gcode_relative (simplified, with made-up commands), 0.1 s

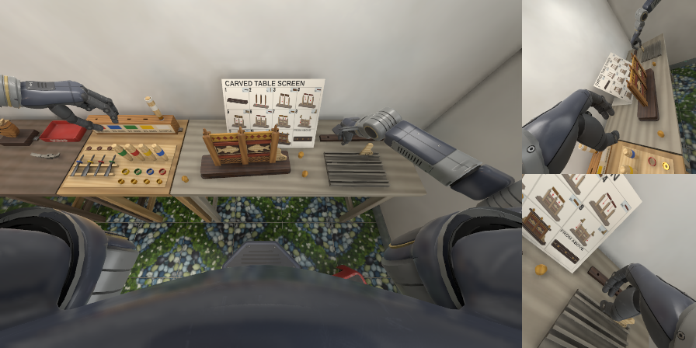R 553 -335 146, 0 -12 -99, 100 2 0, 13, tips 15 33 124, 23 61 125, 6 61 125, -10 40 66, -21 39 59. L 442 422 357, 12 -17 -98, -55 81 -21, 30, tips 15 -25 124, 24 -69 125, 6 -70 126, -10 -40 66, -22 -39 60. Base. Head 0 62. Camera 98 1 708, 47 0 -88, 0 -100 0

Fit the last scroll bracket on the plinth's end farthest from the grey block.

T1 G91 G1 X3.2 Y-23.5 Z-2.5 A-3.0 B0.1 C-0.2 S15.6
T2 G91 G1 X0.0 Y0.0 Z0.0 A0.0 B0.0 C0.0 S29.9
